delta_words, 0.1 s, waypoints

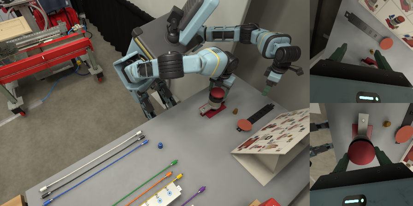R 316 742 688, 0 100 0, 79 0 -62, 74. L 557 705 674, 1 100 0, -58 1 -82, 82. Base. Camera 884, -3 77 64, 100 4 0

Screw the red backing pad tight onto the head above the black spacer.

R right 0 tipaway 0 open 12 L left 1 up 1 tipaway 0 B500500500
